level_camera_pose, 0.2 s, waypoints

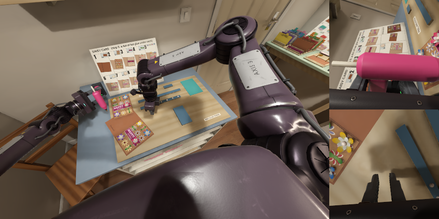R -71 544 367, -1 100 0, 10 0 100, 19. L -356 456 432, 59 11 80, 8 98 -19, 48. Base. Head -23 55. Camera 599, 0 82 57, 100 0 0
R482636342499600500510500600019 L411614358559511580508598481048 B500500500 E500500

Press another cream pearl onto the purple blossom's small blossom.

R488636354500600500512500599019 L411614358559511580508598481047
